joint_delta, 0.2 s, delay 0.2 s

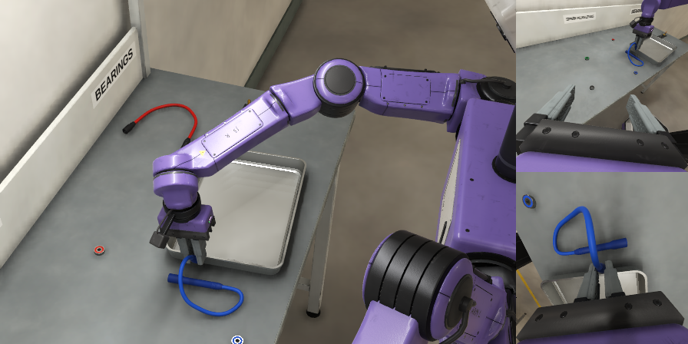R joints 97 -5 57 48 97 91 -74, 569 16 909, -14 0 -99, 99 2 -14, 15. L joints 157 24 -65 111 95 -100 60, 356 498 1067, 63 -57 -53, -69 -72 -4, 94. Torso joints 776. Base. Camera 228 862 1985, 18 -71 -68, -96 -27 2

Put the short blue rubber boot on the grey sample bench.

R483495498489498490500485 B500500500
